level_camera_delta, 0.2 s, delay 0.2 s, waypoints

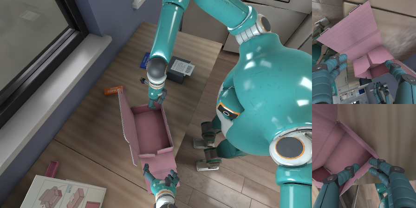R -29 701 375, -6 100 -6, 55 8 83, 21, tips 0 -19 145, 12 19 146, -12 19 146. L -15 743 86, -11 79 61, -91 -33 26, 90, tips 0 59 146, 12 -47 147, -12 -49 147. Base. Camera 824, -4 88 47, 100 4 0

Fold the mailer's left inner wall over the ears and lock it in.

R527505484493559496501t500499500i500499500m500500500 L499492499478547533475t500485500i500512500m500512500 B500500500
